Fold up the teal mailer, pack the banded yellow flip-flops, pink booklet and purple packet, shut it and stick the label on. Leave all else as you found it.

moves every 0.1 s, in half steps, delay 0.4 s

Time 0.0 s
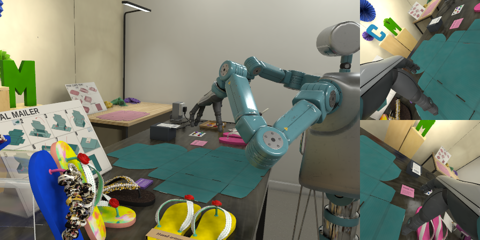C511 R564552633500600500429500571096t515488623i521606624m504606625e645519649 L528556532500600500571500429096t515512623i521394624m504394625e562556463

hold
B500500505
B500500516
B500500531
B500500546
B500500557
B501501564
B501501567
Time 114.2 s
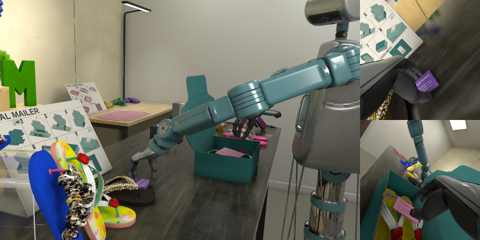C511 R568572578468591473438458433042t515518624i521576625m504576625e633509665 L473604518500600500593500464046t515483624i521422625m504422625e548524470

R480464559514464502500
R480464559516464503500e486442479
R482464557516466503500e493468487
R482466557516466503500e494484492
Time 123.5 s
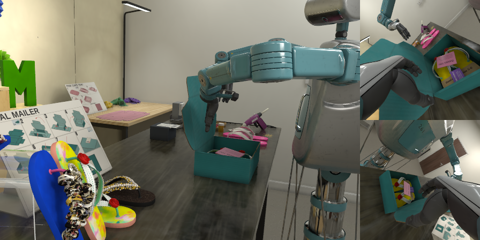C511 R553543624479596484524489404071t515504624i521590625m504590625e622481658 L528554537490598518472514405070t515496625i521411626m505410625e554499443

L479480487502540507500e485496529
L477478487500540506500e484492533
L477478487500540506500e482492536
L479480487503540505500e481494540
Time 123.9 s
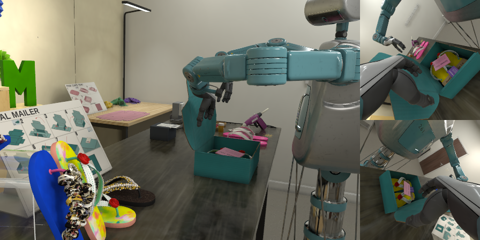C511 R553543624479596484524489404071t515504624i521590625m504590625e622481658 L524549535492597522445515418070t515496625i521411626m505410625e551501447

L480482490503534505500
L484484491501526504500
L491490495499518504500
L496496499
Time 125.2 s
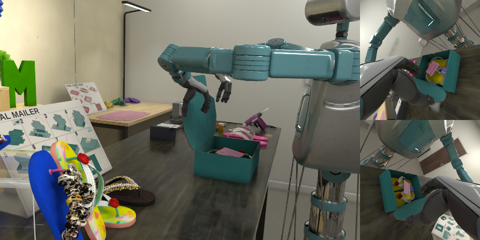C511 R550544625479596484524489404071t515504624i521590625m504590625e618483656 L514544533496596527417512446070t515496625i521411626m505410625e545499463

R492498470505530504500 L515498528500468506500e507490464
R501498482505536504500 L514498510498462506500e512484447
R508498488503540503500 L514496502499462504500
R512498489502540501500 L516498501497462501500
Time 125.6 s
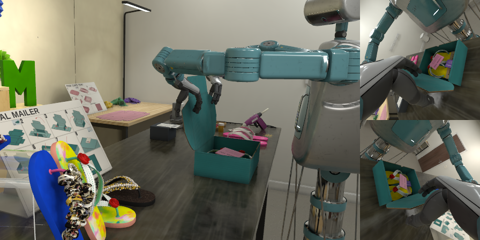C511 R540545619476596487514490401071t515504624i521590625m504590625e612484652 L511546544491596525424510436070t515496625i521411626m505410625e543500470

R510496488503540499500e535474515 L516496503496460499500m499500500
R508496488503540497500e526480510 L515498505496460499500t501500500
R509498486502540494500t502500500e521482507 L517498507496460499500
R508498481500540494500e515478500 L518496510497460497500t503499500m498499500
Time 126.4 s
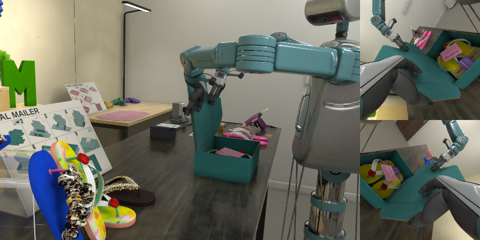C511 R543544615477597505461496408072t513502624i521590625m505589625e624474657 L517544546479597511467504406072t513498624i521411626m505412625e548493455

R505498449492524498500 L537498535504476493500m499495501e498476512
R503500444491512501500t501502500i500497500m500498499 L540500540508488494500t501498500i500502500m500502500e497482518
R497496455489502503500t499501500i500495500m501496499 L529498536512498495500t500499500i500504499m501504499
R493492475487496502500t499502500i500501500m501500499 L512492523513504493500t499499500i500499500m501501499
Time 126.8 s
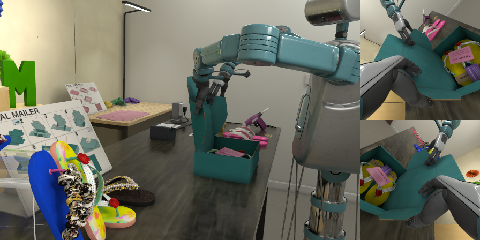C511 R544543608483598508438496422076t515500624i521591625m503591626e623464652 L522543549482598505493504400075t515499624i521409626m503409625e548487456

R496476520480490498500 L481476486513510485500m501498500
R505462564473488494500i500504500m500503500 L460462448515512478500i500496500
R514458584471498491500t500504501i500502500 L458456433517502474500t501496501
R517462574472510489500 L465460437513490473500i500499500m500499500
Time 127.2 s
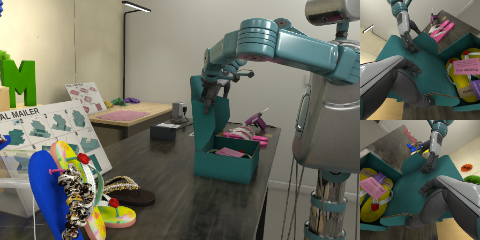C511 R544542599483598501435489425075t515498624i521588625m504590625e621462649 L528543556487598512497511401075t515501624i521411625m504410625e547486458

R514472557478522485500 L470472447506478473500
R509484545481528481500t500499500 L477484459502472473500t500501500
R508494536485532481500e513496504 L480494469499468477500e513488479
R505500531487532481500 L483500474496468478500
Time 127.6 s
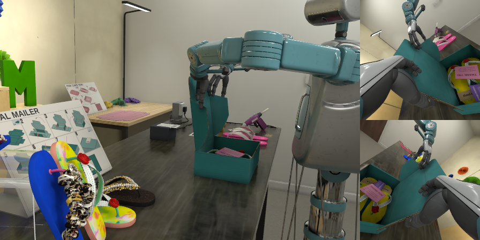C511 R547533614489597479433477429075t515502625i521592625m504592625e632477662 L520533544506597523502523403075t515498625i521407625m504407625e551493449

R496506526484530483500 L480506483499470477500
R485514521480528483500t500501500i500499500m500499500 L475514494502472473500t500499500i500501500m500501500
R470528510476522484500t500502500i500498500 L471528512509478471500t500498500i500502500
R463536497471518487500t500501500m500498500 L475536528513484471500t500499500m500502500
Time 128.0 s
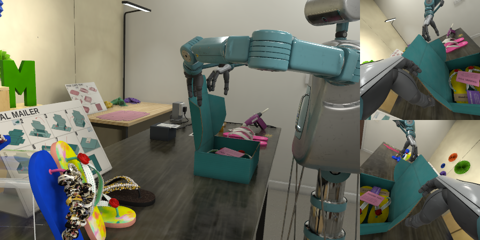C511 R549532620496595471418480446076t515501625i521592625m504592625e637477664 L517532538516596525525520405076t515499625i521407626m504407625e553491444

R472538475468512490500i500499500m500499500 L497538537517488472500i500501500m500501500
R488534459470510495500t500504500i500497500m500498500 L517532539518490474500t500496500i500503500m500502500
R505518458478518497500t500499500i501500500m500499500 L531518528515482484500t500500499i500499500m500501500
R515502465485528500500t501503500i500497500m500498500 L535504517511472491500t500497500i500502500m500502500
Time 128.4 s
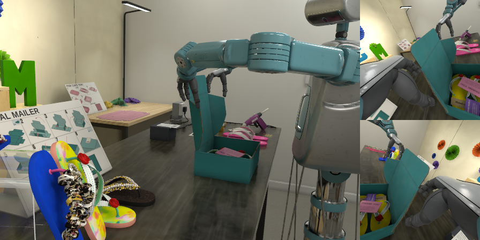C511 R544537622500589454408482465073t515503625i521591625m504592625e633482664 L512537540531589533544518412074t515498625i521409625m504408625e551495447

R518494464492530506500t501507500i500495500m500496500 L540496514509470499500t501493500i500506500m500504500e521472465
R519496460496524511500t501511500i499493500m500496500 L541496517508476507500t501489501i500508500m500505500e516464476
R525506460505510518500t502511500i500494500m500496500 L545504512509490518500t502500500i500499500m500501500e515476478
R534514464509498524500t502497500i500504500m500502500 L549514505511502524500i500496500m500498500e513486479
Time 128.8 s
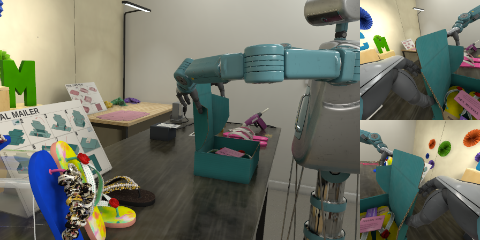C511 R543541613496580440404480480072t514503625i521589625m504590625e634486665 L517541547537580547558520421072t514497624i521409626m504410625e552499445

R534512473511494524500t502494500i500506500 L545514497509506526500t502505500e514492481
R528512484509494519500t502494500i500507500 L533512494506506521500t502503500i500498500m500499500e510496486
R515506492505496512500t502496500i500502500 L518506497505504512500t502502500e507500492
Rt502498500 Li500500499e501500498
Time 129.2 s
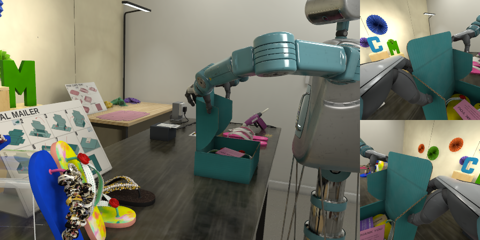C511 R548541605480579442406468489061t514509625i521584625m504586625e639485667 L526541549524579556562532428066t514494624i521412626m504412625e555494440

Ri500499500 Lt503499500i500501500
R498500499500500500500t502501500 Lt502498500
Rt502502500 Lt502497500
hold
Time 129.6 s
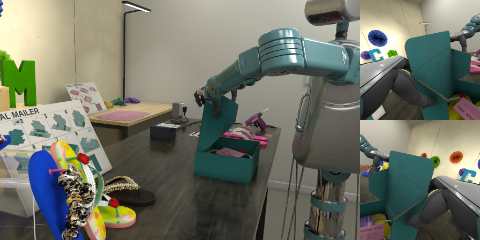C511 R551543603474580445410460485072t515502624i521590625m504589625e642489668 L530543548517579558556541428072t515498624i521411625m504411625e557493438

R505506497501500503500t502503500 L504504499499500504500t502497501
R515510492506498506500t502503500 L516510496500502508500t501497501
R529518486511498512500t502503500 L531518493500502515500t501497501
R542526479517496520500 L545526489501504525500t501497500e497434522
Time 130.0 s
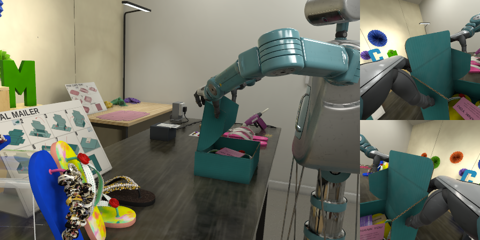C511 R551543603474580445410460484072t515502624i521589625m504589625e642488668 L530543548517579558556540428071t515497624i521412626m504411625e557493438

R549534476520496523500t501502500e520524508 L551532484499502531500e501466511
R552538474522498524500e527536506 L553538483498502533500e505512491
R549540476521500525500e525550508 L551544482500500534500e500534485
R545546476521500525500t501501501e524560505 L549548484500500534500t501499500e502550488
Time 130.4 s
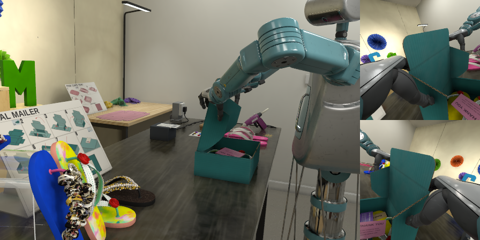C511 R557546601468581451414454479069t516504624i521589625m504589625e645490669 L536546547510581558550546427069t515495625i521412626m504411625e557484440

R540548479521500525500e518564501 L545550489500498534500e499558491
R536550484521502525500e513562498 L540550492500498534500e496560499
R528542485523500522500e503546497 L531544493496500534500t501499500e496550505
R519532485526496517500e493528496 L524534497490504532500e493536508
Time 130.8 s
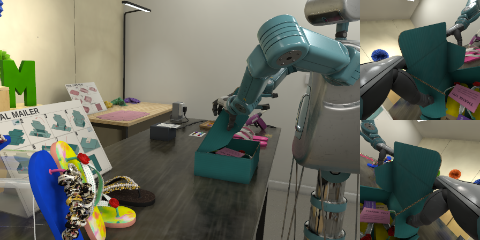C511 R568556596452581466425442469069t515505624i521589625m504589625e650499670 L547556543488581558535558427068t515494624i521412626m504411625e558490438

R512524489528494511500e489516496 L517526499487506527500t500500501e493522508
R509518492523496507500t500503500i500498500m500499500e490512497 L512518502487506521500e495514509
R506510495513498504500t500507500i500496500m500497500e494508498 L508512502491504514500e496510507
R501504496506498502500t500511500i500493500m500496500 Lt500499500
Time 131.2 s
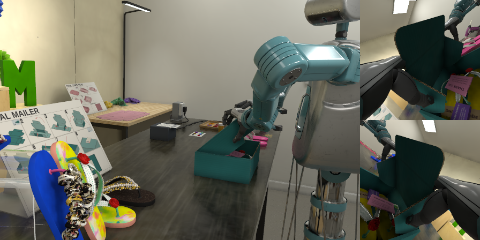C511 R572563594441578478433438459070t515504625i521589625m504589625e652509670 L552563541471578555522562425069t516495624i521411626m504411625e557500438

Lt500494500i500503500m500502500
R500500500t501507500m500498500 Lt500490500i500505500m500503500
Rt501504500m500498500 Lt501488500i500506500m500504500
Rt501502500i501497500m500499500 Lm500502500
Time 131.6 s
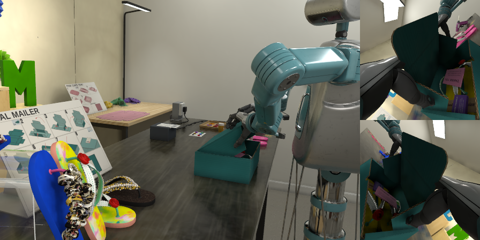C511 R574566593439578486437441450066t515506625i521588625m504586625e650511669 L554566541464578552514559421072t515498625i521411625m504411625e556502439

Rt501501500 Lt501493500i501506500m500503500
Rt501500500i500498500m500501500 Lt501496500
Lt501498500i500505500
Rt501501500i500499500 Lt501499500i500504500
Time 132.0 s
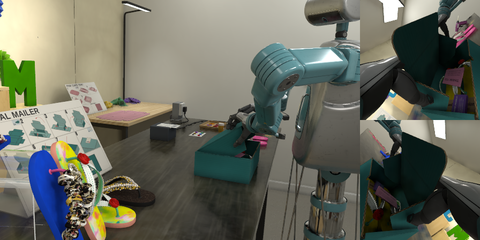C511 R574566593439578486437441450062t515508625i521587625m504584625e650511670 L554566541464578552514559421063t515492625i520412625m504415625e556502439

Lt501499500i500503500m500499500
Rt501501500 Lt501499500i500502500
Lt501499500
Lt501499500
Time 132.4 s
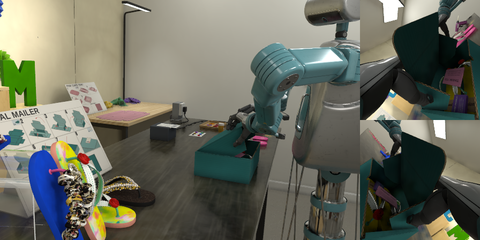C511 R574566593439578486437441450064t514506624i521587625m504585625e650511670 L554566541464578552514559421062t515493625i521413625m504417625e556502439

hold
Lt501499500
R498500499
R496500501 L497500501 B498500500
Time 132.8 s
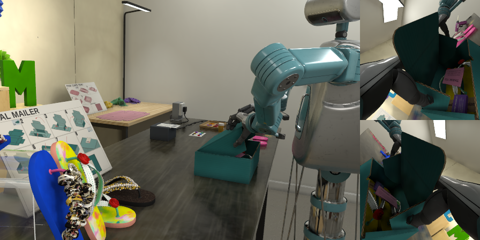C511 R574566593439578486437441450065t514506624i521587625m504585625e650511670 L554566541464578552514559421064t515494624i521413625m504416625e556502439

R491500501 L491500501 B496499500
R487500500 L489500503 B494499500
R482500503 L484500505 B492499500
R480500504 L479500506i500501500 B490499500
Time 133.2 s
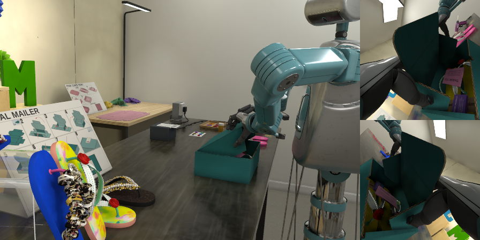C511 R573566593439578486437441450065t514505624i521587625m504585625e651511669 L554566541464578552514559420065t515494624i521413625m504416625e556502439

R475500505t501502500 L475500505 B489498500
R473500506 L473500506 B487498499
R471500506 L470500508 B486498499
R469500505 L470500508 B486498500
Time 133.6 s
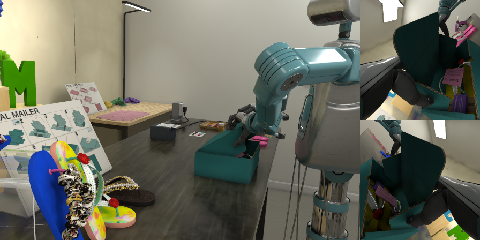C511 R573566593439578486437441450065t514505624i521586625m504585625e652510668 L554566541464578552514559420065t514495624i521413625m504416625e559501439

R469500507 L469500507 B485498500
R469500507 L468500509 B485498500
R471500506e478494495 L470500508 B486498500
R471500506 L472502508 B487498500
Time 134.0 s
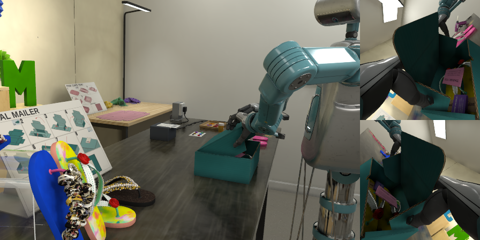C511 R574566593439578486437441450066t514505624i521586625m504585625e655510666 L554566541464578552513559420065t514495624i521413625m504416625e565501439

R471502506 L473502506 B487498499
R475502505 L477500506 B489499499
R480500504 L479500506 B491499500
R482500503 L484502505 B492499500
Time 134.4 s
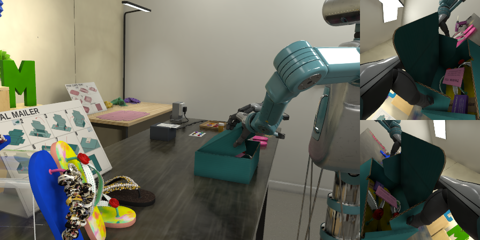C511 R573566593439578486437441450066t514505624i521586625m504585625e657509664 L554566542464578552513559420065t514495624i521413625m504416625e570500439

R487500502 L486502504 B494499500
R493500502 L493500502 B497499500
hold
hold
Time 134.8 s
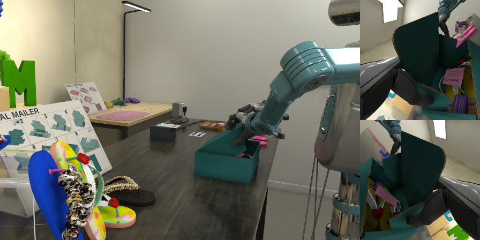C511 R573566593439578486436441450065t514505624i521586625m504585625e659510662 L554566542465578552513559420065t515495624i520414625m504416625e574500439

hold
R499498502 L500500500
R500492508492502498500t501501500i500501500m500502500 L497496497501500496500t500499500
R499484518485502493500t501498500i500504500m500505500 L494490492504498493500t500501500i500499500e512506483
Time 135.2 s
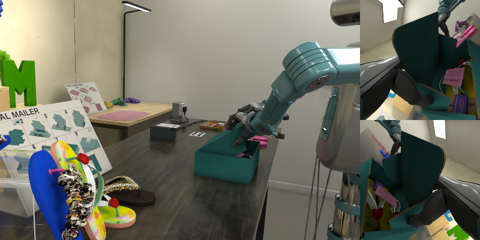C511 R573566594439578486436441450065t514505624i521586625m504585625e660510662 L553566542465578552513559420065t515495624i520414625m504416625e574500439

R499476531478504491500t501495500i500507500m500508500 L488484484507496485500m500499500e523514467
R501468544472504489500t500499500i500502500m500503500 L484478478510494480500t501502500i500498500m500498500e529516459
R508468561474504488500t500495500i500505500m500506500 L478470476511494478500t500503500i500497500m500497500e531512459
R514474576480504490500t500498500i500502500m500502500 L477462478508496480500t500501500i500499500m500499500
R516484570482504490500t500492500i500507500m500507500 L477450487501502484500t500505500i500494500m500492500
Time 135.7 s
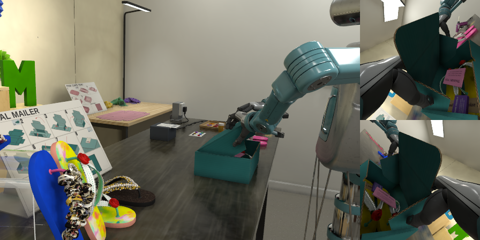C511 R573563597442579479433439457071t515504624i521590625m504590625e664509664 L552564540468578553518560422066t514496624i520413625m504416625e577502435

R514496557482506490500t500489499i500508500m500511500 L476440497495506488500t500509500i500491500m500488500
R508506536478512491500t500489499i500508500m500512500 L472430502490510491500t501507500
R500512519472516489500i500507499 L472426504488514492500
R496514507468516488500 L476426509485514493500
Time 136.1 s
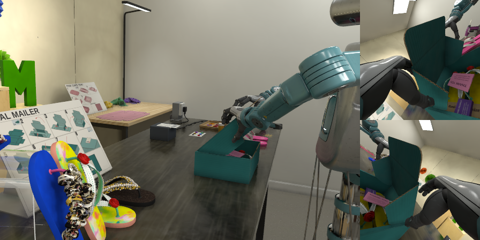C511 R576557609446579469428438468079t515500624i521594625m504594625e679512665 L549558536477579557528561426071t514498624i521411625m504413625e582502428

R497516503468516488500 L481428519485510495500
R499518504468518488500 L493434536483508495500
R498516506468518488500 L506442550479504493500
R498516506468516488500 L515454561479498493500
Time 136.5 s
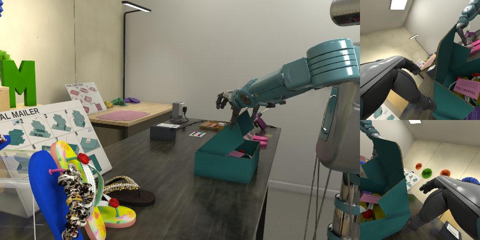C511 R577559615450576459421440485096t515488623i521604625m504606625e684519664 L543543536487584552525553419088t515505624i521402625m504402625e582496429

R498518506468516488500 L521466567481490494500t500497500i501503500m500502500e481406580
R499518504468516488500 L528480572483484495500t500494500i501506500m500505500e490408587
R499516502468516488500 L532490573485482495500i500506500e491428589
R499518504471516487500 L531494575487480494500t500495500i500504500m500505500e489458584
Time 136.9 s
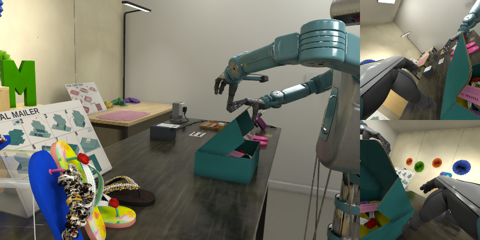C511 R577562616451570448416447509096t515488623i521605624m504606625e686524662 L543530544494591540524541412088t515505624i521402625m504402625e576480440

R499518504471516487500 L533494577487478494500i500503500m500501500
R499518504468516488500 L533496577487478494500t500493501i500506501m500503500
R501518504468518488500 L533496575487478496500t500499500i500501500m500502500
R501518504468518488500e507522490 L533496575487478496500i500499500
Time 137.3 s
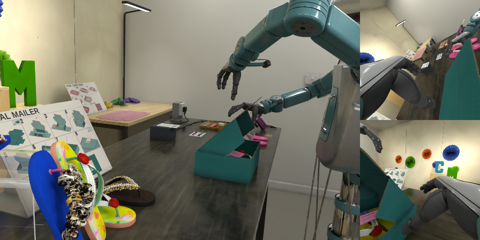C511 R577565616450561438414460531096t515488623i521605624m504606625e687527660 L549526559493596528534528410078t516500624i521408625m504406625e574465458

R499516502468516488500e508524488 L533496575487478496500
R499518502470516489500e506524487 L534498571489480496500
R498522499472514489500e502522486 L535500563490480497500
R492532479478510491500e493534481 L536508540492480498500
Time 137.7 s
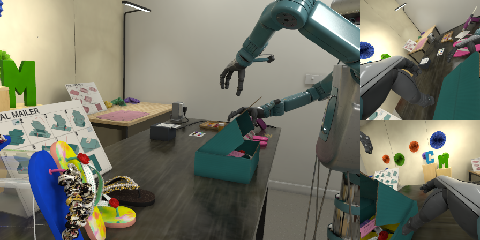C511 R576569617447550432416477549096t515488623i521605624m504606625e688531659 L556526575494598517550517415070t516495625i521411626m504409625e574460479

R486542458487506494500 L538518518496480499500
R482540442495504496500 L540528498500484500500
R482530442 L539530489502488501500e498508512
R486526456 L531526489e491514503
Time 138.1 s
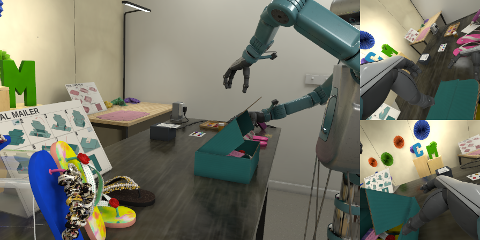C511 R576573616443539428420496560096t515488623i521605624m504606625e688537655 L563525589495600507563509423072t515497624i521410625m504409625e578457497

R489526474 L521520492500498500500
R493524489 L519520491
R495518496 L526526491501500503500
L535540488503500503500t500501500
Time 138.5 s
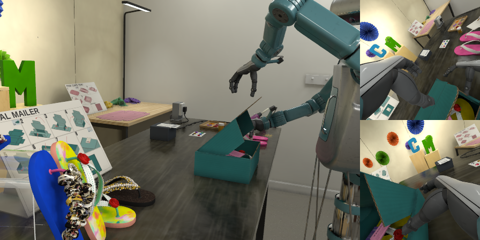C511 R572580605442537427422500562096t515488623i521605624m504606625e683546649 L572531588494600506571508430072t515497624i521410625m504409625e579458501

L541554483505500506500t500501500
R500504500 L538566485506500506500e480548519
Rt496501500 L529570486512500510500e466576515
R498502499 L516560488519502512500e461586503
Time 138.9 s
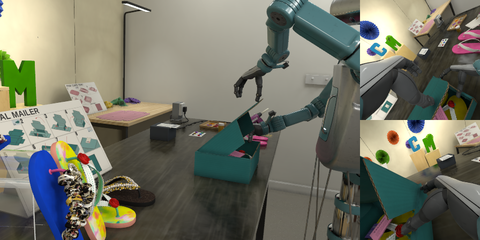C511 R571584603442537427422501562096t518487623i521605624m504606625e682549647 L577536586493599507571510430072t515497624i521410625m504409625e579459503

Rt495501500 L507546492527502515500e463592493
Rt495501500 L502532494533502514500t501503500e460600475
Rt495502500 L497528495536504513500e465610464
Rt494502500 L485530500533504514500t502503500e474608463
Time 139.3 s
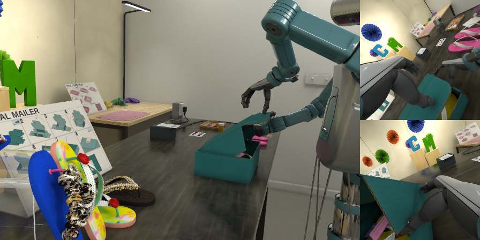C511 R571585603442538427422501562096t518487623i521605624m504606625e682549647 L584549583487598514570519431071t515496624i521410625m504409625e573472505

L474538504525502514500t502502500e485598468
L462542509510500503500e493558477
L454538515493498489500
L450526518484494478500t499499500
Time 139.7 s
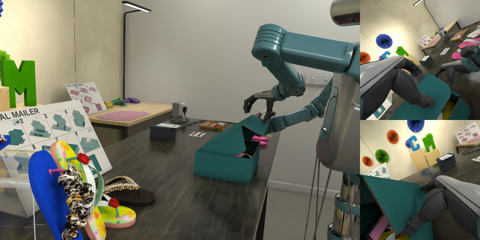C511 R571584603443538427422501562096t516488623i521605624m504606625e682549647 L584554583479591536566541436073t514498624i521410625m504409625e566492499

Rt494501500 L452516519479494473500t498498500
R504496499 L460508515480496475500t498496500
R510488503t494501499 L469502511484498483500t497495501e503470505
R520484523t495500499 L481498507492498491500t496494501e501480503
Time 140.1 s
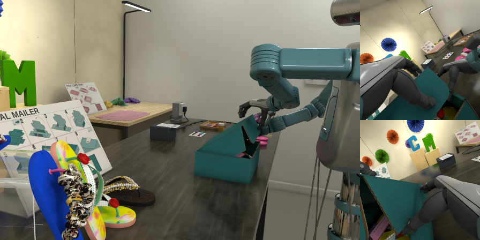C511 R571584603443538427422501562096t516488623i521605624m504606625e682549647 L576562586483591537568538438076t517501624i521410625m504409625e565498496

R528480546502498501500 Lt496494501e500492500
R514484555504490499500t496499499 L496502501500500500500t496494500
R490488553509480497500 L496502501t496497500
R469494545513474493500t502499500 Lt499496500i500505500m500502500
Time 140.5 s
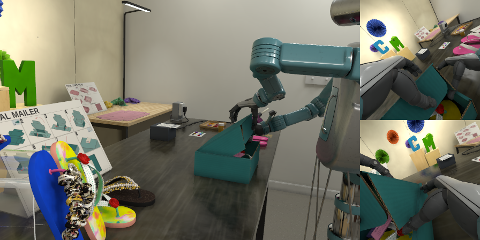C511 R572583603442538427422501562096t512490623i521605624m504606625e684547649 L571563588496596527574521436076t518501624i521410625m504409625e566493497

R460498536515472492500t504499501 L496502499t500494501i500506501m500503500
R457498531518470491500
R453498529520468489500t504500501 Lt500495501i500504501m500501500
R453500523521468492500 Lt499495500i500504500
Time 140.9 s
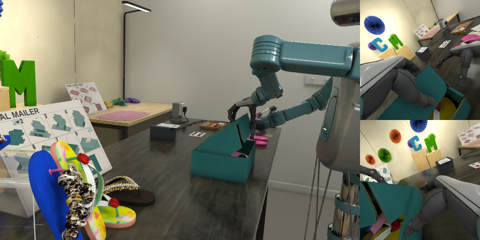C511 R573580614450542424416499555096t509489622i521605624m504606625e681536657 L570562588496596526574521436075t516498624i521408625m504409625e566493497

R454504513523468493500t502500500 Lt499494500
R456508505525470493500
R456510501526470496500
R459514489524472497500 Lm500501500
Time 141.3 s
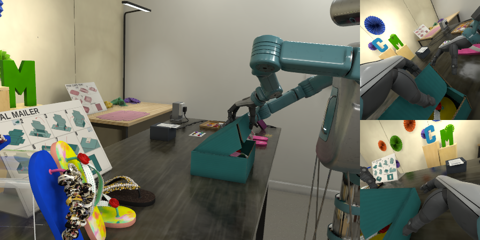C511 R565580620471554421406499534096t514488623i521605624m504606625e663523660 L570562588496596527574521436073t517498625i521410626m504411625e565493496

R461516477520476496500
R469518463514486496500 Lt499496500i500503500
R478518456506494500500 Lt499497500
R489512467 Lt499498500i500502500m499500500
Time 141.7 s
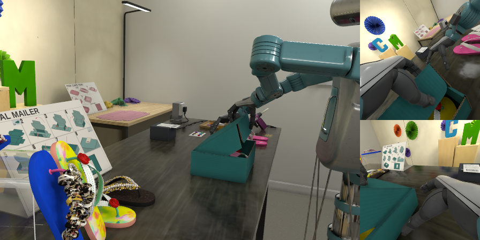C511 R555583621493570429400499510096t516488623i521605624m504606625e647518655 L570562588496596527574521436072t517498625i521409625m504411625e565493496

R496506484 Lt499499500
Lm500499500
Lt499499500i499501500
hold
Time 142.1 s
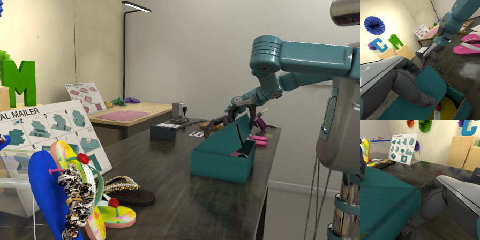C511 R551586614498574433400500502096t516488623i521605624m504606625e639519649 L570562588496596527574521436073t517498625i521409625m504411625e565493496

R499500497 L496502501
R495500490501500498500 L489502503
R493502483501498498500 L480502504t498497500
R501502484 L477504506t498496501i501502501m500501500
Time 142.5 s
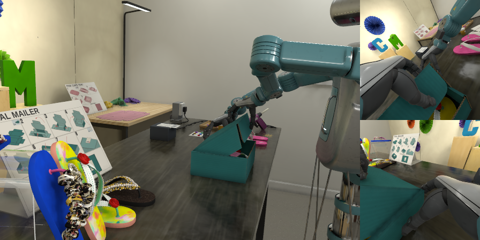C511 R551587613498574433400500503096t516488623i521605624m504606625e639519649 L570562588496596527574521436075t517500624i521409625m504410625e565493496

R510502486 L479506506501498503500t498493501i501503501
L491510501504500508500t498496500i500499500m500499500
R507502492i501496502 L506518495508500515500t498496500i500500499m500501500
Ri501495502 L518532491514502521500t499493501i500502500m500502500e499546497
